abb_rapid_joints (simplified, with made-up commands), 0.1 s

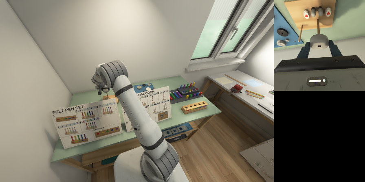R joints -22 44 84 -30 32 -124, 738 211 155, 46 -9 -88, 20 98 0, 56. Torso joints 538. Base. Camera 2 124 755, 70 -23 -68, -31 -95 0
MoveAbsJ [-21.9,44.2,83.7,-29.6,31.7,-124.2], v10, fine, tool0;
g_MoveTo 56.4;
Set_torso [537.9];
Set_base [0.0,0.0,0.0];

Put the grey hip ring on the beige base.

MoveAbsJ [-21.9,47.2,84.5,-32.8,28.2,-120.5], v200, fine, tool0;
g_MoveTo 48.0;
